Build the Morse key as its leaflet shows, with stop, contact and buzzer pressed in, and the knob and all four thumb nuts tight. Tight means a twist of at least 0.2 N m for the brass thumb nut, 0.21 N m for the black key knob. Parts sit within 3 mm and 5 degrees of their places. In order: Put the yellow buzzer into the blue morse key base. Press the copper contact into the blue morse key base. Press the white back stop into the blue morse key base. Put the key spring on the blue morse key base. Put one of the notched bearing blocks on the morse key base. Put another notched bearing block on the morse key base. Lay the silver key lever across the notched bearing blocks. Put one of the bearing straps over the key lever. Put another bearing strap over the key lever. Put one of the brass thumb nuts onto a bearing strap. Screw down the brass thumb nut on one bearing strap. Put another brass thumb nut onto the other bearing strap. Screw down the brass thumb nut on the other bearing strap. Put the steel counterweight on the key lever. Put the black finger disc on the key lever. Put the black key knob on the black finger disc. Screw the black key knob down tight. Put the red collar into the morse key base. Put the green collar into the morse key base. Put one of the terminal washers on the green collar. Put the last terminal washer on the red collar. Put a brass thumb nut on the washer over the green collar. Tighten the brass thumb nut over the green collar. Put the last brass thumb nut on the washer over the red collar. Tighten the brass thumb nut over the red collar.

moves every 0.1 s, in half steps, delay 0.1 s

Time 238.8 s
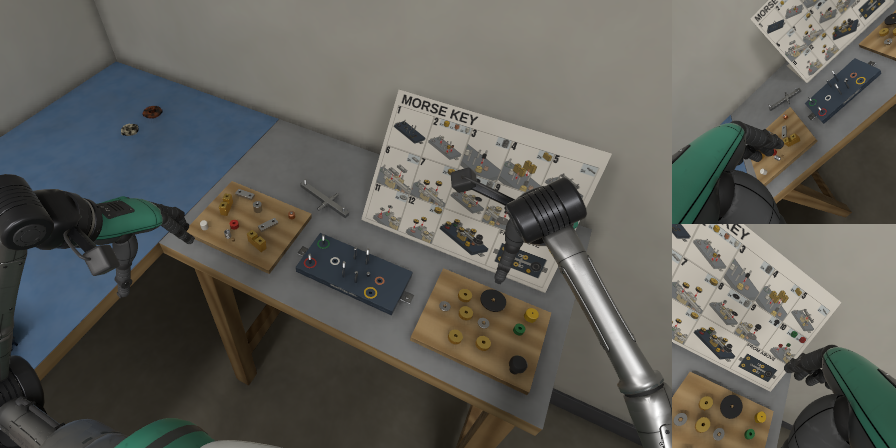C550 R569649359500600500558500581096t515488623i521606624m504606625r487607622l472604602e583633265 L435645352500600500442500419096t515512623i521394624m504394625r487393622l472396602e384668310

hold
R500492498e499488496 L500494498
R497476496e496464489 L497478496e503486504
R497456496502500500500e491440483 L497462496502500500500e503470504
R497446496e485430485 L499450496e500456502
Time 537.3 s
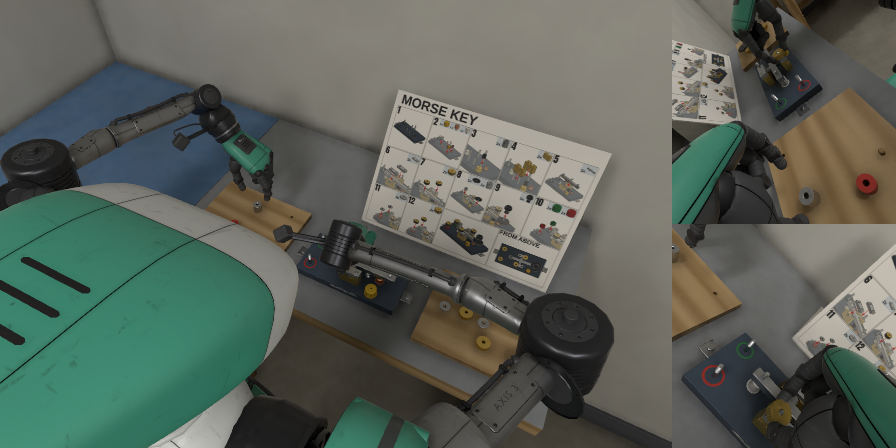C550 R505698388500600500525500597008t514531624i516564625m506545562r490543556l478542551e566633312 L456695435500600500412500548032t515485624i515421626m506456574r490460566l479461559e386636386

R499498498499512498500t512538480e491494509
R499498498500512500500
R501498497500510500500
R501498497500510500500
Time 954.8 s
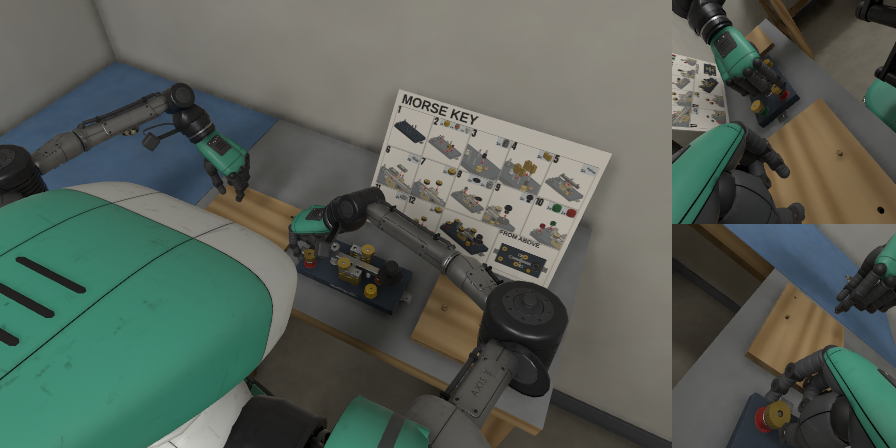C550 R488702397500600500414500551002t502534624i528558625m506545570r490541562l478541556e558638320 L444691430500600500414500550015t515475624i515432626m506457574r490460566l479461559e374635381

Rt510506498i494494497
Rt511506498i494494497
Rt512507498i494493497
Rt511508497i494493497
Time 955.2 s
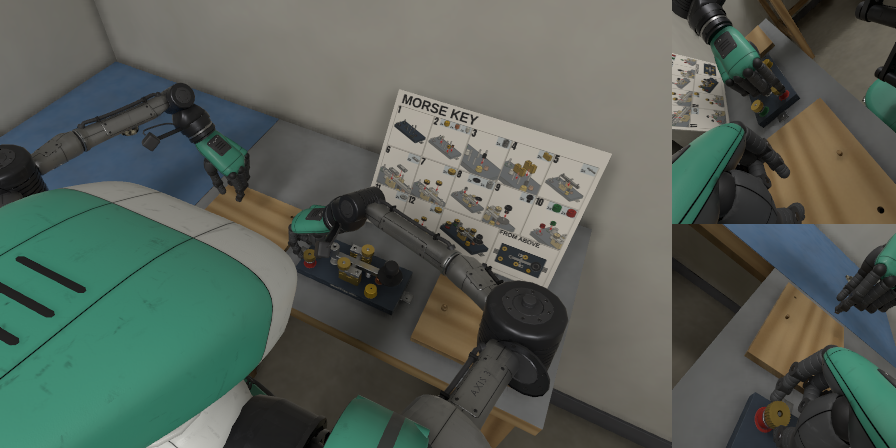C550 R488702397500600500414500551008t508530624i522562625m506545570r490541562l478541556e558638320 L444691430500600500414500550015t515475624i515432626m506457574r490460566l479461559e374635381

Rt510509497i495492497
Rt508510497
Rt504499500i498501500
Rt503496500i499504500
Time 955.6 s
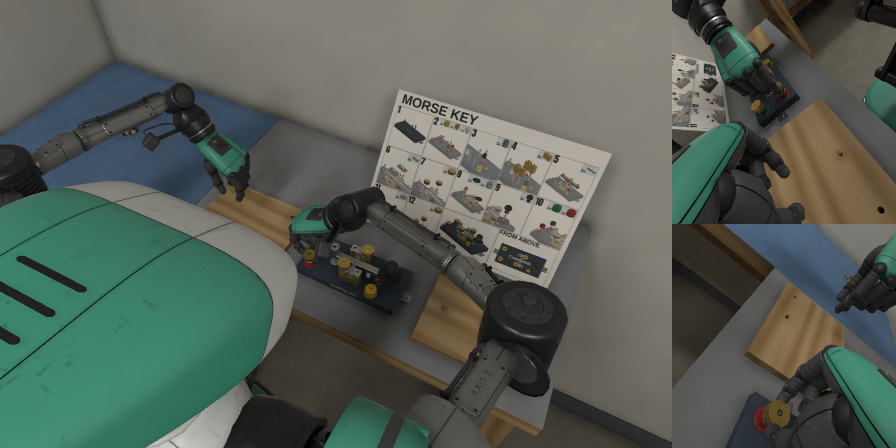C550 R488702397500600500414500551011t515528624i515564625m507545570r490541562l478541556e558638320 L444691430500600500414500550015t515475624i515432626m506457574r490460566l479461559e374635381

Rt501496500i499505500
Rt496498500i504503500
R500500500t489501500i510500500
Rt484505500i514495500
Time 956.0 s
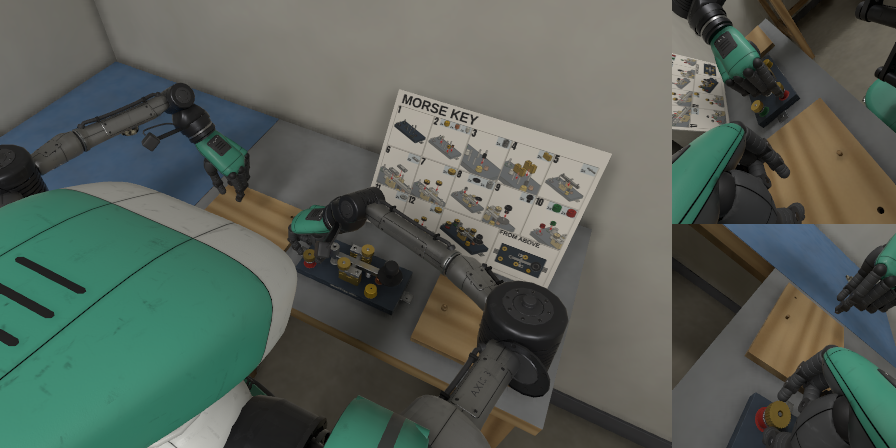C550 R488702397500600500414500551016t511525624i520568625m506545570r490541562l478541556e558638320 L444691430500600500414500550015t515475624i515432626m506457574r490460566l479461559e374635381

Rt486508500i512493500
Rt494508499i505492499
Rt503510499i498491498
Rt508510499i494490498
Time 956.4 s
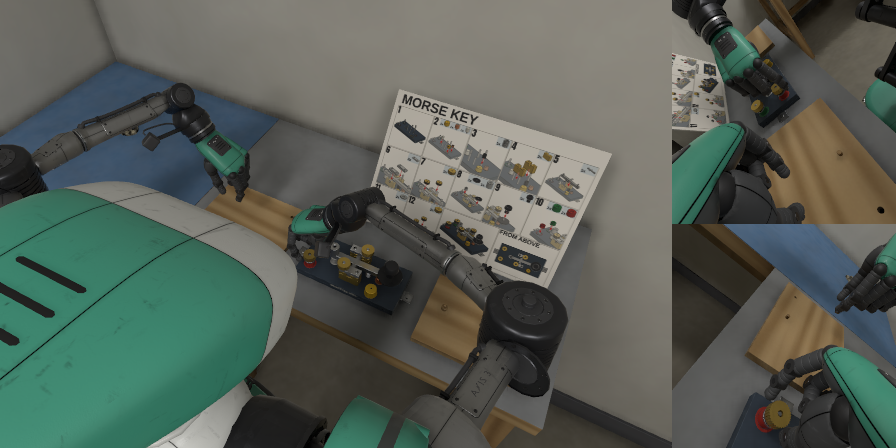C550 R488702397500600500414500551002t500534624i530559624m506545570r490541562l478541556e558638320 L444691430500600500414500550015t515475624i515432626m506457574r490460566l479461559e374635381

Rt509507500
hold
Rt510506499i496494497
Rt510506498i495494497
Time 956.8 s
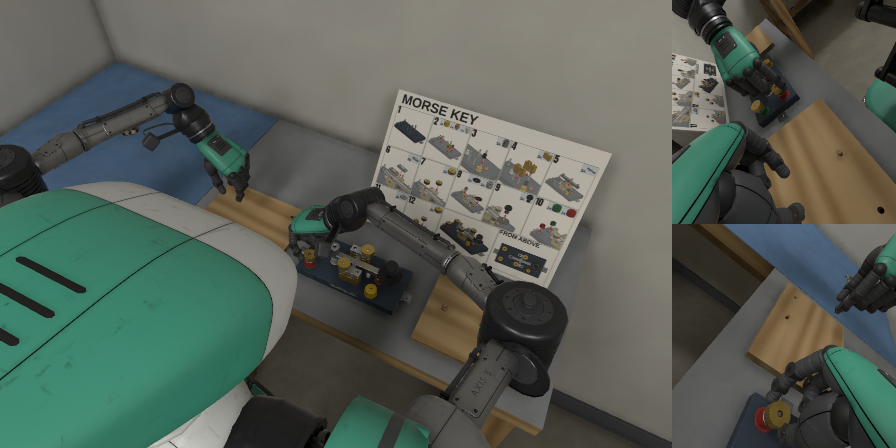C550 R488702397500600500414500551003t502533624i527559625m506545570r490541562l478541556e558638320 L444691430500600500414500550015t515475624i515432626m506457574r490460566l479461559e374635381

Rt511506498i494494497
Rt511507498i493494497
Rt511508497i493493497
Rt511509497i494492497
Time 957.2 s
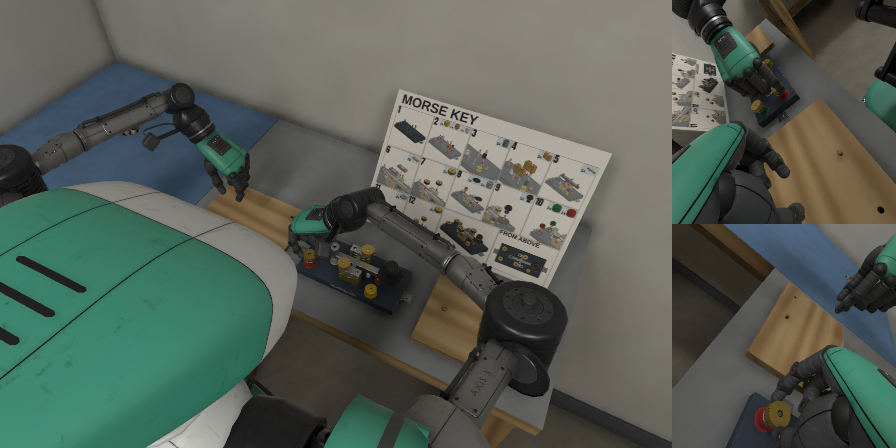C550 R488702397500600500414500551009t509529624i520563625m506545570r490541562l478541556e558638320 L444691430500600500414500550015t515475624i515432626m506457574r490460566l479461559e374635381

Rt510510497
Rt505500500i498501500
Rt503498500i499503500
Rt502496500i499505500
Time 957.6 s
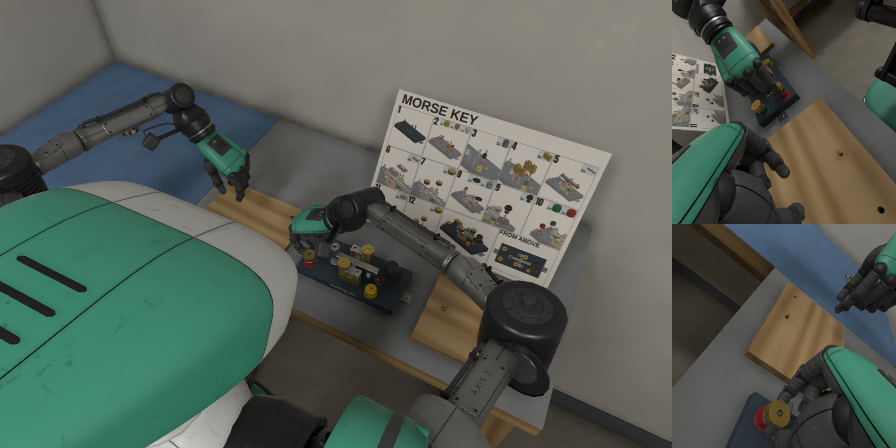C550 R488702397500600500414500551013t516527624i515565625m507545570r490541562l478541556e558638320 L444691430500600500414500550015t515475624i515432626m506457574r490460566l479461559e374635381

Rt499497500i502504500
Rt492499500i508501500
Rt485504500i513496500
Rt485508500i514493500
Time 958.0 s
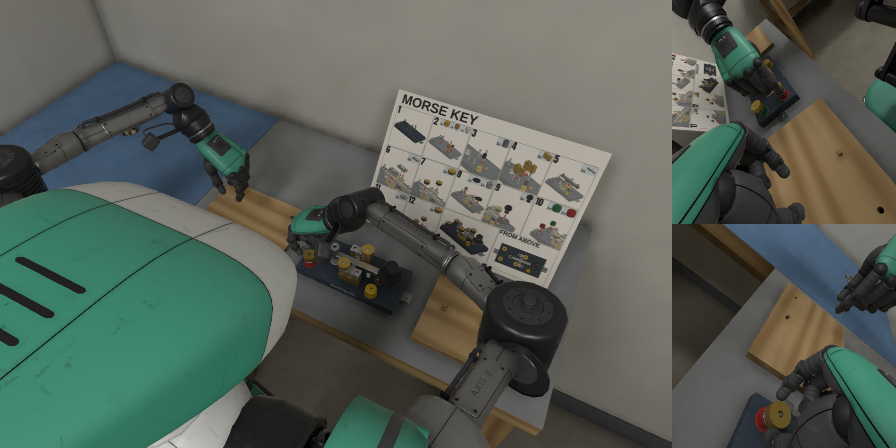C550 R488702397500600500414500551015t508525624i523567625m506545570r490541562l478541556e558638320 L444691430500600500414500550015t515475624i515432626m506457574r490460566l479461559e374635381

Rt491509500i508492500
Rt500509499i501492499
Rt506510499i495490498
Rt508510498i494490497
